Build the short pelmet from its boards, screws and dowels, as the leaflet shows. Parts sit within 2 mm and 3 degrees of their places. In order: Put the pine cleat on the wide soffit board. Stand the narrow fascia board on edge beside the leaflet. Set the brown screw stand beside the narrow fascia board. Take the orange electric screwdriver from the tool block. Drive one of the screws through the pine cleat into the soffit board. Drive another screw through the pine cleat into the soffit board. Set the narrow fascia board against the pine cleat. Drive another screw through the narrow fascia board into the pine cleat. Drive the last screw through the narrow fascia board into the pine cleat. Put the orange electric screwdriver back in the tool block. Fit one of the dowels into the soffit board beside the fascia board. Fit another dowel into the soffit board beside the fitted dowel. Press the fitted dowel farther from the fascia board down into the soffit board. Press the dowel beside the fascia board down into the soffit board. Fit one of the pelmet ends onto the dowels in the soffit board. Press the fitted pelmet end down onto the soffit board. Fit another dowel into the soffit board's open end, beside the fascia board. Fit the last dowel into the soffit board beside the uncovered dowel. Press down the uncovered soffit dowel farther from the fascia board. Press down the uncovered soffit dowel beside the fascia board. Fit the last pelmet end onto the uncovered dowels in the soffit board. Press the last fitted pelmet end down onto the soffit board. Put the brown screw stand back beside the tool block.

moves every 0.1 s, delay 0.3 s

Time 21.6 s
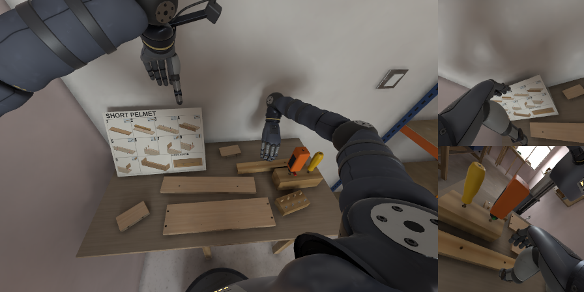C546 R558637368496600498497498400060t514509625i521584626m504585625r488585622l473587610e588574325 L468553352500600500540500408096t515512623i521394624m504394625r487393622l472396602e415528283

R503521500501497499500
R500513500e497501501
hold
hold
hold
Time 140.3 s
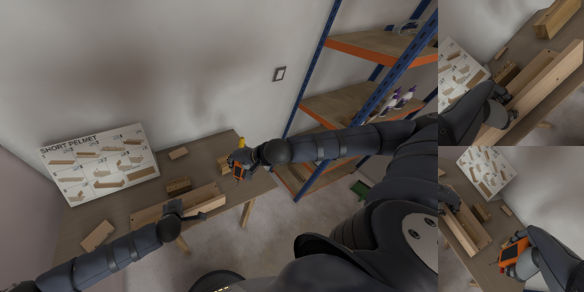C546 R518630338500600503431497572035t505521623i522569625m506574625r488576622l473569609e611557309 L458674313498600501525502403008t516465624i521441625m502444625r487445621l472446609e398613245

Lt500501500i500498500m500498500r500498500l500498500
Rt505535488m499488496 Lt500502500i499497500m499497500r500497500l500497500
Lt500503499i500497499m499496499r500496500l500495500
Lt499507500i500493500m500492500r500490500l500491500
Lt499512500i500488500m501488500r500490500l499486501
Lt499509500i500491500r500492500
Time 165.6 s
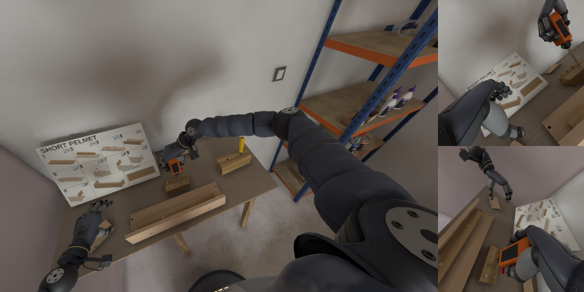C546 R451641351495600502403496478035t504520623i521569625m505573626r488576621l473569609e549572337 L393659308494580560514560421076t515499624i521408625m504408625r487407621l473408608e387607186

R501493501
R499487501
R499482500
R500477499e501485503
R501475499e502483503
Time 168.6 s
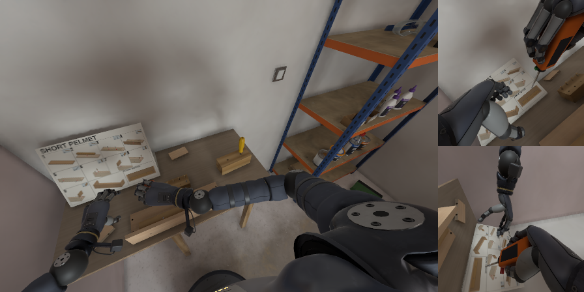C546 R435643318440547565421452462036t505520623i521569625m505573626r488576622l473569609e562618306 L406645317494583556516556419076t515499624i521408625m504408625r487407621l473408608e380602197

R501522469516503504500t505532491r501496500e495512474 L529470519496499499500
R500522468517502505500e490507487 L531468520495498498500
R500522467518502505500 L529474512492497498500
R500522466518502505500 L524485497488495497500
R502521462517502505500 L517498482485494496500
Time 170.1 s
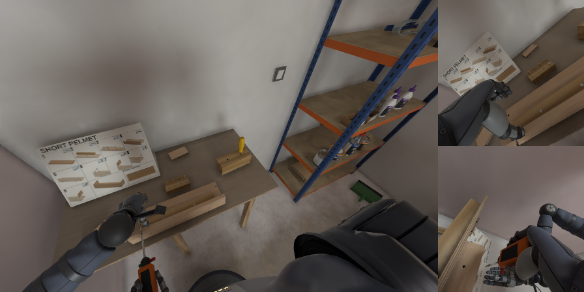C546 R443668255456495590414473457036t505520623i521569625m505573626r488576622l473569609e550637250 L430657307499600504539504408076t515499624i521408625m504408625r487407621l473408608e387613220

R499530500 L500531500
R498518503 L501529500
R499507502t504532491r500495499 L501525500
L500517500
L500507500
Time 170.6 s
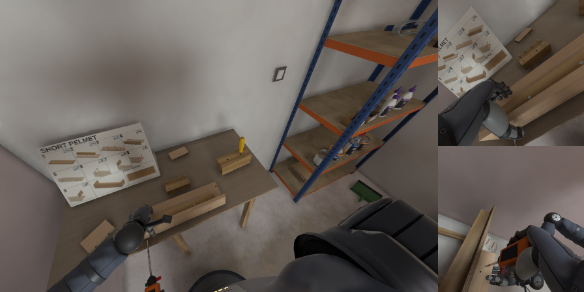C546 R445684249457497590413474458036t505520623i521569625m505573626r488576622l473569609e539635244 L430677306500600500540500408076t515499624i521408625m504408625r487407621l473408608e392617218

hold
hold
Lt500494500i500505500m500504500r500505500l500505501
Lt500493500i500506500m500505500r500506500
Li500506500m500505500r500506500l499505501
Lt500494500i500506500m500505500r500506500l499500499
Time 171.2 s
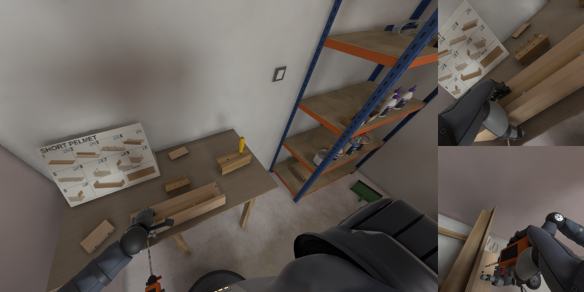C546 R445685249457498590413474458036t504520623i521569625m505573626r488576622l473569609e538635244 L430681306500600500540500408076t515499624i521408625m504408625r487407621l473408608e393619217

Lt500495500i500506500m500505500r500505500l499494498
Lt500495500i500506500m500505500r500505500
Lt500495500i500500501m499505500r500505500
Lt500499500i500501500m499500500r500500501
Lt501487499i500507500m500502500r500501500l499497499
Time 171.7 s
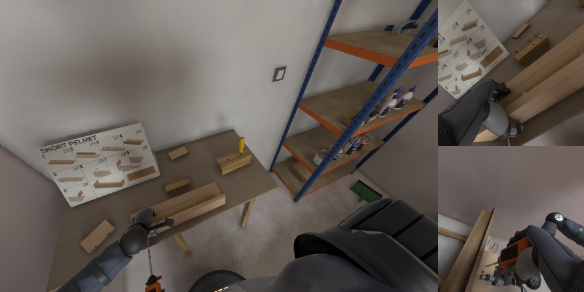C546 R445685249457498590413474458036t504520623i521569625m505573626r488576622l473569609e538635244 L430681306500600500540500408058t515489624i521417625m505416625r487416621l473415610e393619217

Lt502469494i499517498m500507499r501504500
Lt504453485i499526495m501513497r501507499l499499500
Lt505450482i499528494m500514497r501508499
Lt505450481i499530493m500517497r500508499
hold
Rt504531491i499487496m500490497 Lt505450480m501517496
Li500530493
hold
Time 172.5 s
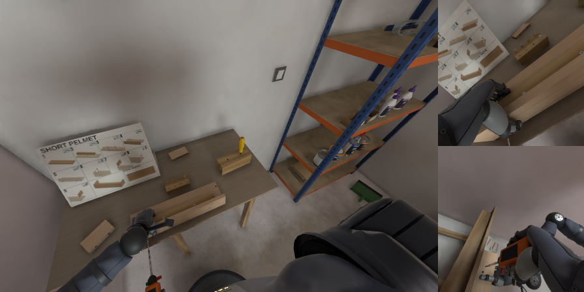C546 R445685249457498590413474458036t504520623i521569625m505573626r488576622l473569609e538635244 L430681306500600500540500408052t515485624i521418626m504418625r487418621l473412610e393618217

Rt504532491i499486496m500489497
hold
Rt504533490
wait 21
Lt504450480
hold
hold
hold
hold
hold
hold
hold
hold
hold
hold
hold
hold
L500501501
hold
hold
hold
hold
hold
hold
hold
hold
hold
hold
hold
hold
hold
hold
hold
hold
hold
hold
hold
R505500503
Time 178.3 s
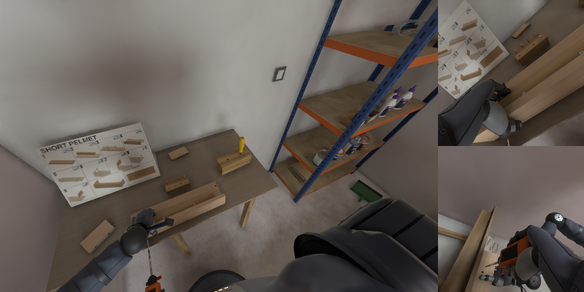C546 R445685249457498590413474458035t504520623i521569625m505573626r488576622l473569609e538635244 L430681306500600500540500408052t515485624i521418626m504418625r487418621l473412610e393619218

R510501507501500500500
R509501509
R504499509
hold
R499500502
hold
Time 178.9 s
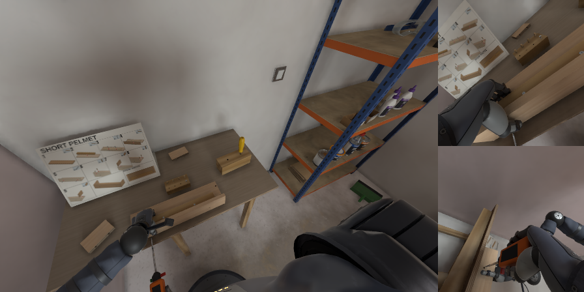C546 R448685252457497590413474458035t504520623i521569625m505573626r488576622l473569609e542636247 L429681306500600500540500408052t515485624i521418626m504418625r487418621l473412610e393619218

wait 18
Lr500508499
hold
R499499503
R497499506
R496499507t505532491i500486496r501495499
R497499506
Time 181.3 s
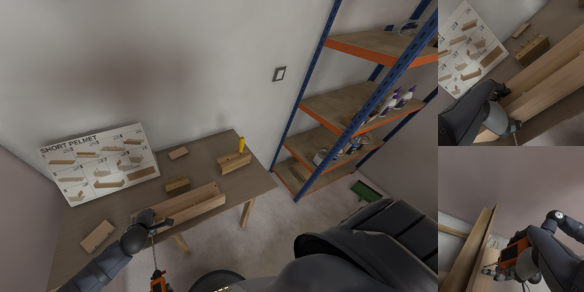C546 R448685253457497590413474458035t504520623i521569625m505573626r488576622l473569609e542636247 L430681306500600500540500408052t515485624i521418626m504418625r487418621l473412610e393619218

R496499507
R495500508
R495500507
R497500506 L500501500
R498499505 L501501498
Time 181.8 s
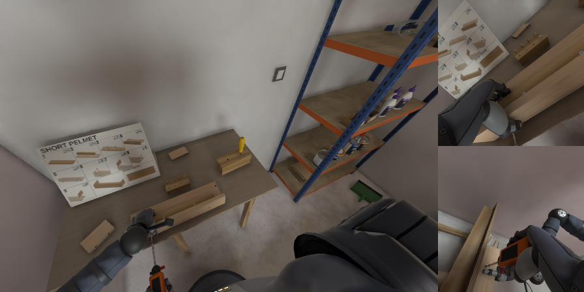C546 R445685257457497590413474458035t504520623i522569625m505573626r488576622l473569609e541636249 L430681306500600500540500408052t515485624i521418626m504418625r487418621l473412610e393619218

R498499504 L502501496
R498500505 L503502494
R497499506 L504502492i499531493
R497499507 L504502491t503452481i499532493m500519496r501509499e498498497
R496499509 L505502490i499534492m500520495
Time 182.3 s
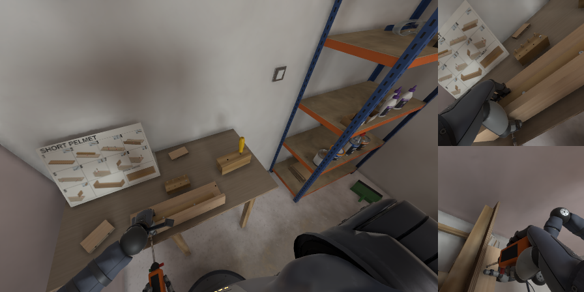C546 R444685258457497590413475458035t504520623i522568625m505573626r488576622l473569609e540636250 L430681305500600501540501408052t515484624i521417626m504417625r487417621l473412610e393619217

R496499510 L506502488t503454482r501510499
R496498511t514533491i499487496m499490497r500495499 L507503487t505453481i500533493m500519496r501507500
R496498512 Lr501507500
Lr501507500
Rt512535489i499486496m500489497 Lr501507500
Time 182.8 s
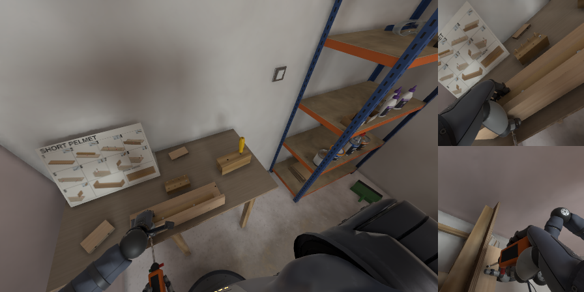C546 R444685258457497590413475458035t504520623i522568625m505573625r488576622l473569609e540636250 L430681304499600502540502408052t515480624i521413625m504413626r487413622l473412610e393618216

R495499512 Lr500507500
Li499537493
Lr500507500
hold
hold
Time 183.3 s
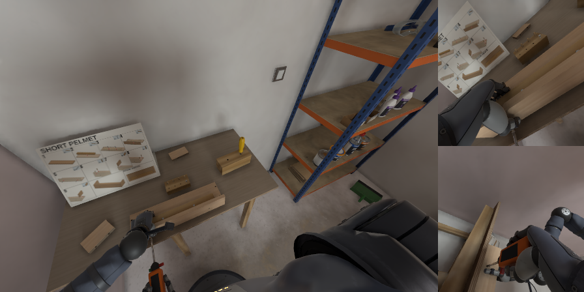C546 R444685259457496590413475458036t506520623i522568625m505573625r488575621l473569609e540636250 L430681304499600501540502408052t515478624i521412625m504411626r487411622l473410609e393618216

hold
R496498511
hold
hold
hold
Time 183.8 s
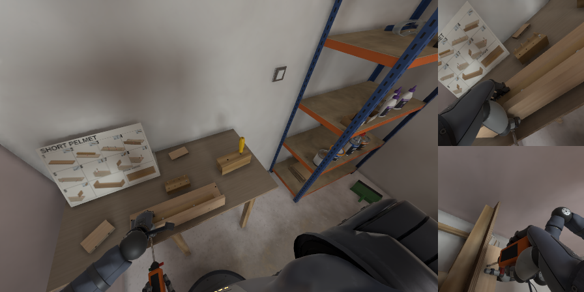C546 R444685259457496590413475458036t506520623i522568625m505573625r488575621l473569609e540636250 L430681303499600501540502408052t515478624i521412625m504411626r487411622l473410609e393618216

hold
R497499510
hold
hold
R496499510
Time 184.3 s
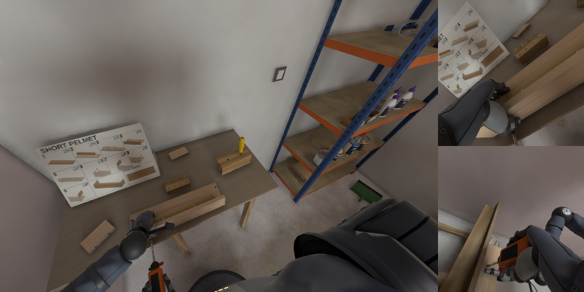C546 R444685259457497590413475458036t506520623i522568625m505573625r488575621l473569609e540636250 L430681303499600501540502408052t515478624i521412625m504411626r487411622l473410609e393618216

hold
R497498510
R497498510
hold
hold
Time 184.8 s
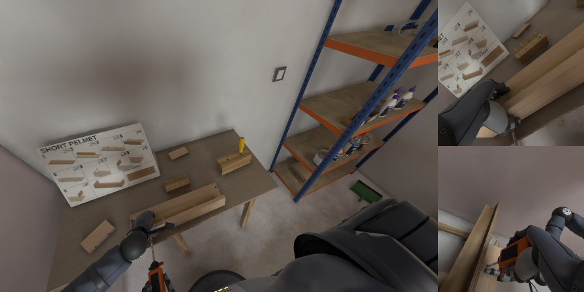C546 R444685260457496590413475458036t506520623i522568625m505573625r488575621l473569609e540636250 L430681303499600501540502408052t514478624i521412625m504411626r487411622l473410609e393618216

R496499510
hold
hold
R497498510
hold
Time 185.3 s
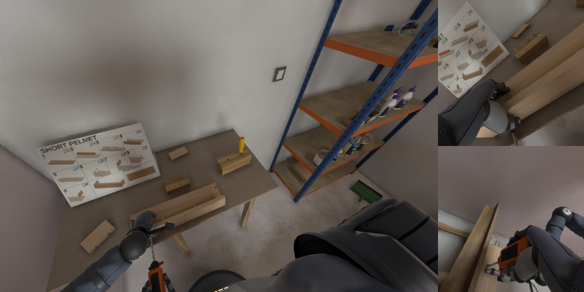C546 R444685260457496590413475458036t506520623i522568625m505573625r488575621l473569609e539636251 L430681303499600501540502408052t514478624i521412625m504411626r487410622l473410609e393618216

hold
R497499510
hold
R496498510
R496498510498500501500
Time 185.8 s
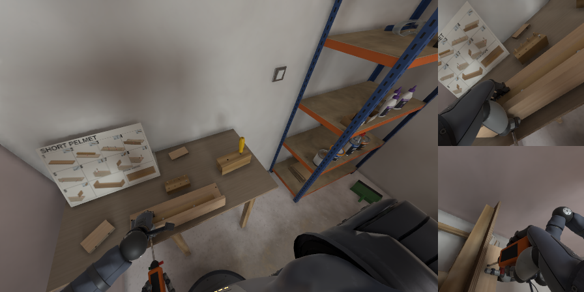C546 R444685260457496590413476458036t506520623i522568625m505573625r488575621l473569609e540636251 L430681303499600501540502408052t514478624i521412625m504411626r487410622l473410609e393618216

hold
hold
hold
hold
hold
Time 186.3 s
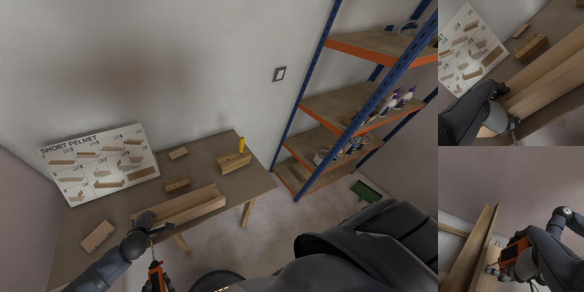C546 R443685260457497590413475458036t505520623i522568625m505573625r488575621l473569609e540636251 L430681303499600501540502408052t514478624i521412625m504411626r487410622l473410609e393618216

hold
hold
hold
hold
hold
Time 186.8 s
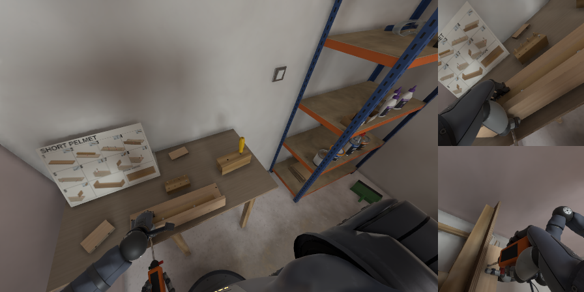C546 R443685260457497590413475458036t505520623i522568625m505573625r488575621l473569609e540636251 L430681303499600501540502408052t514478624i521412625m504411626r487410622l473410609e393618216

hold
hold
hold
hold
hold
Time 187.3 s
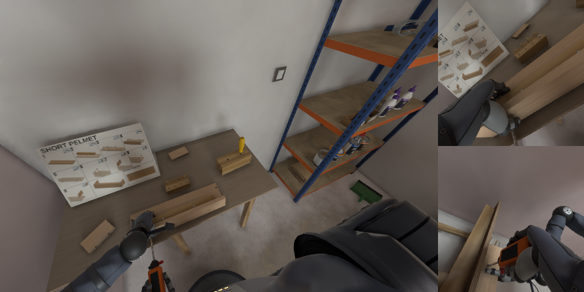C546 R443685260457497590413475458036t505520623i522568625m505573625r488575621l473569609e540636251 L430681303499600501540502408052t514478624i521412625m504411626r487410622l473410609e393618216

hold
hold
hold
hold
hold
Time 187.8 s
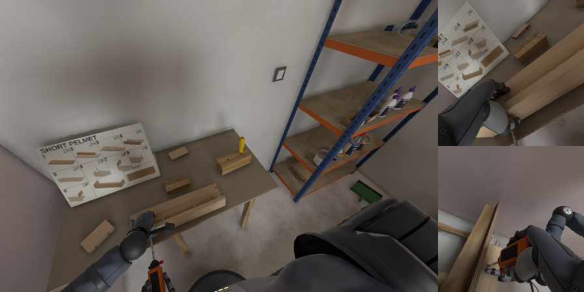C546 R443685260457497590413475458036t505520623i522568625m505573625r488575621l473569609e540636251 L430681303499600501540502408052t514478624i521412625m504411626r487410622l473410609e393618216

hold
R497499510
R498498511 L506503492
R497498512 Lr501507500
hold
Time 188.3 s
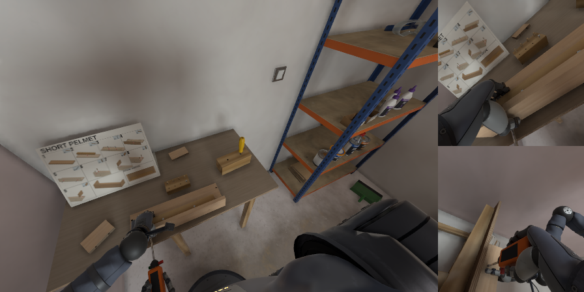C546 R443685261457497590413475458035t505520623i522568625m505573625r488576621l473569609e540636251 L430681303499600501540502408052t514478624i521412625m504411626r487410622l473410609e393618216

R496499513
R495499514 L506503491
R495498514 Lr500507500
R495498515
Lr500507500
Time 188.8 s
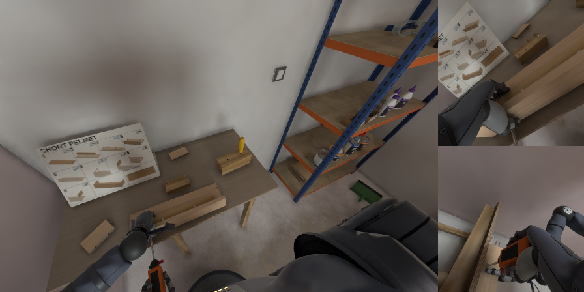C546 R443685261457497590413475457035t505520623i522568625m505573625r488576621l473569609e540636252 L430681303499600502540502408052t514478624i521411625m504411626r488410622l473410609e393618215

hold
hold
hold
hold
hold
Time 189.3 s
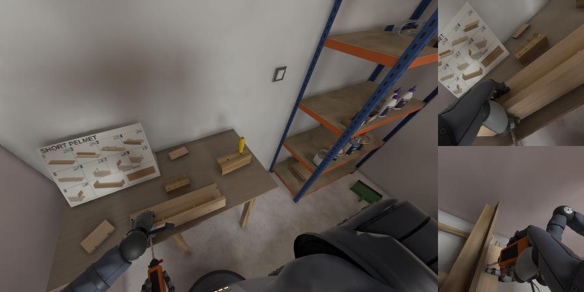C546 R443685261456497590413475457035t505520623i522568625m505573625r488576621l473569609e540636252 L430681303499600502540502408052t514478624i521411625m504410626r487409622l473409609e393618215

hold
R496498514
hold
hold
hold
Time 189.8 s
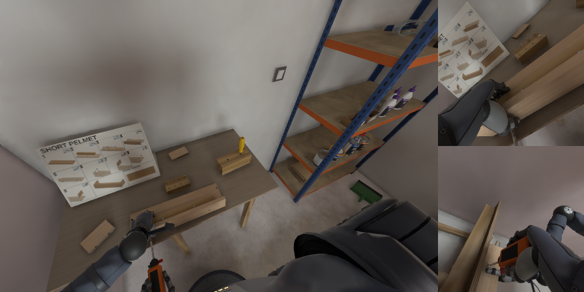C546 R443685262456497590413475457035t505520623i522568625m505573625r488576621l473569609e540636252 L430681303499600502540502408052t514477624i521411625m504410626r487409622l473409609e393618215

hold
hold
hold
hold
hold
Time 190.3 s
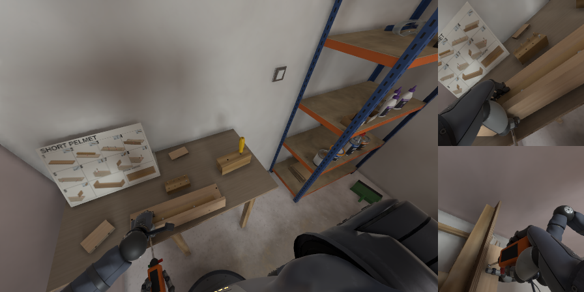C546 R443685262456497590413476457035t505520623i522568625m505573625r488576621l473569609e540636252 L430681303499600502540502408052t514478624i521411625m504410626r487409622l473409609e393618215

R496499514
hold
hold
hold
hold
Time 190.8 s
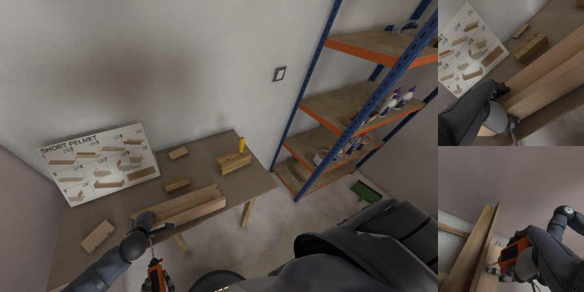C546 R443685262456497590413476457035t505520623i522568625m505573625r488576621l473569609e540636252 L430681303499600502540502408052t513477624i521411625m504410626r487409622l473409609e393618215

hold
hold
hold
R496498513
hold
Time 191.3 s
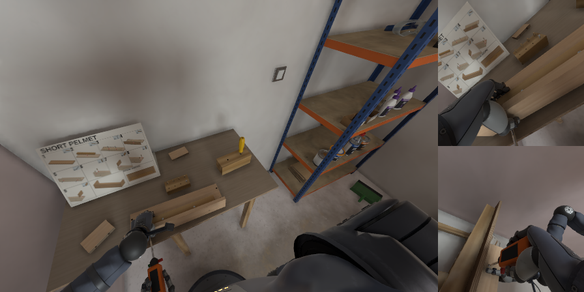C546 R443685262456497590413476457035t505520623i522568625m505573625r488576621l473569609e540636252 L430681303499600502540502408052t513478624i521411625m504410626r487409622l473409609e393618215

hold
R496498514
hold
Lr501507500
hold
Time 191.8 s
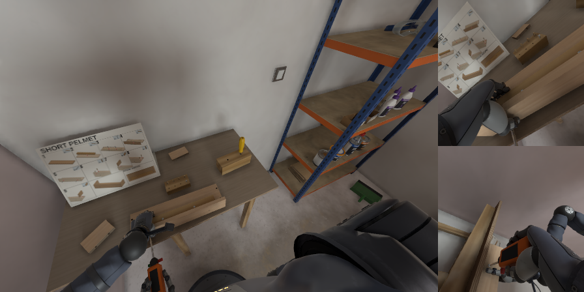C546 R443685262456497590413476457035t505520623i522568625m505573625r488576621l473569609e540636252 L430681303499600502540502408052t513477624i521411625m504410626r487409622l473409609e393618215

hold
Lr500507500
hold
hold
R497498514
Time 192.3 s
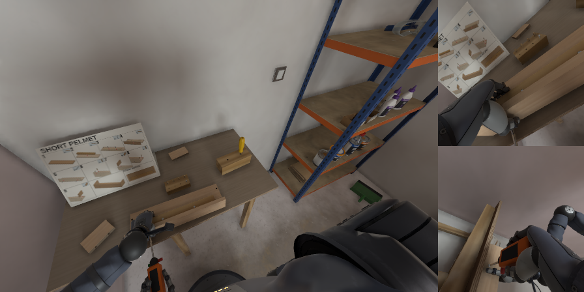C546 R443685263456497590413476457035t505520623i522568625m505573625r488576621l473569609e540636252 L430681303499600502540502408052t513477624i521411625m504410626r487409622l473409609e393618215

hold
hold
R496498514
hold
hold
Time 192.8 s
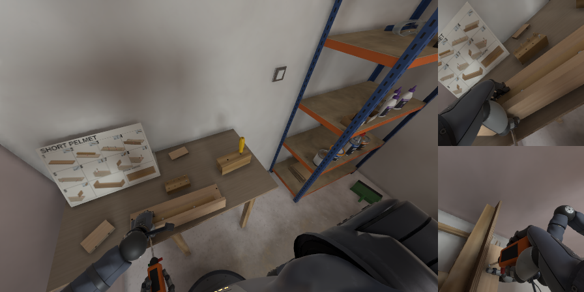C546 R443685263456497590413476457035t505520623i522568625m505573625r488576621l473569609e540636253 L430681303499600502540502408052t513477624i521411625m504410626r487409622l473409609e393618215

hold
hold
hold
R496498514
hold
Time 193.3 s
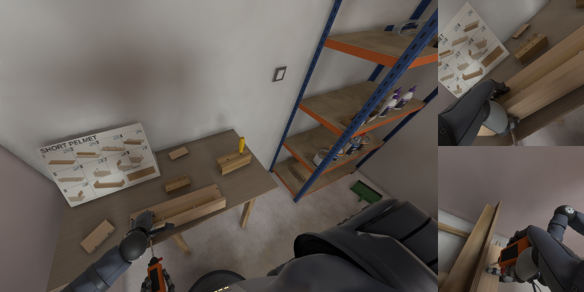C546 R442685263456497590413476457035t505520623i522568625m505573625r488576621l473569609e540636253 L430681303499600502540502408052t513477624i521411625m504410626r487409622l473409609e393618215

hold
hold
L508503490
hold
R496498514
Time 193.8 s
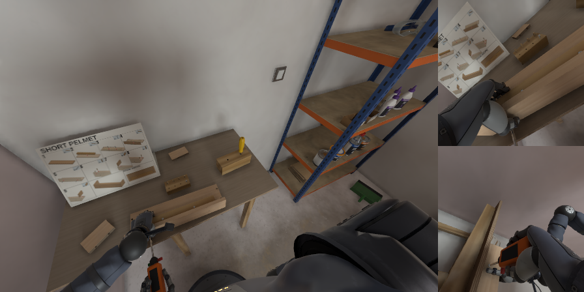C546 R442685263456497590413476457035t505520623i522568625m505573625r488576621l473569609e540636253 L430681303499600502540502408052t513477624i521411625m504410626r487409622l473409609e393618215

hold
hold
hold
hold
hold
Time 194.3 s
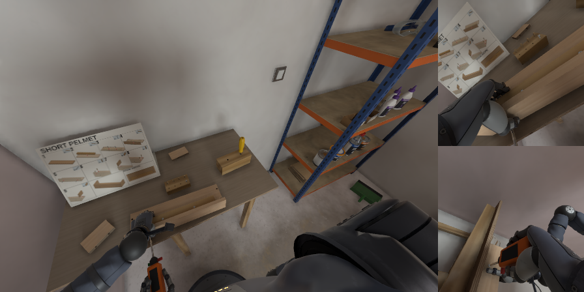C546 R442685263456497590413476457035t505520623i522568625m505573625r488576621l473569609e540636253 L430681303499600502540502408052t513477624i521411625m504410626r487408622l473409608e393618215

R496498515
hold
hold
Lt507458481
hold
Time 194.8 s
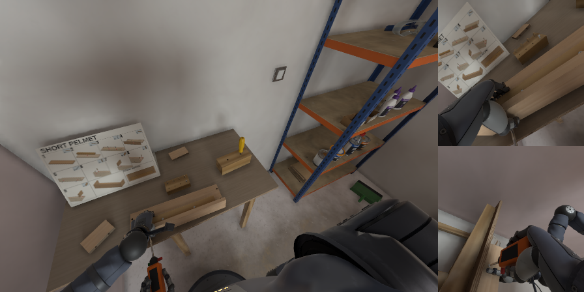C546 R442685263456497590413476457035t505520623i522568625m505573625r488576621l473569609e540636253 L430681303499600502540502408052t513477624i521411625m504409626r487408622l473408608e393618215

hold
hold
hold
hold
hold
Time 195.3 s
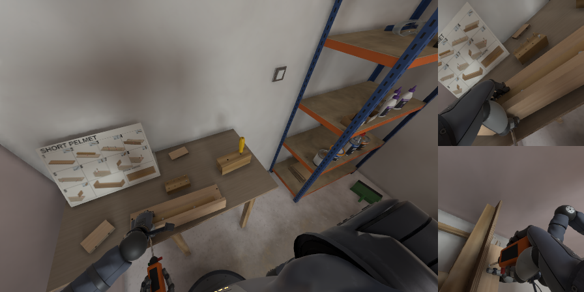C546 R442685263456497590413476457035t504520623i522568625m505573625r488576621l473569609e540636253 L430681303499600502539502408052t513477624i521411625m504409626r487408622l473408608e393618215

hold
hold
hold
hold
hold
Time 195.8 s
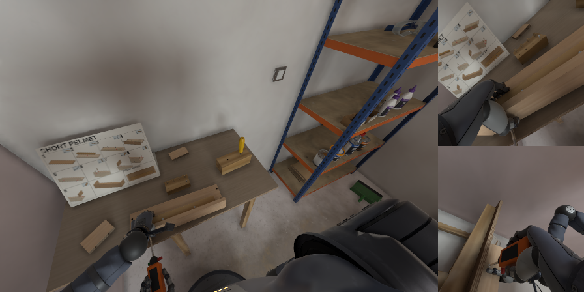C546 R442685263456497590413476457035t504520623i522568625m505573625r488576621l473569609e540636253 L430681303499600502539502408052t513477624i521411625m504409626r487408622l473408608e393618215

hold
hold
hold
hold
hold
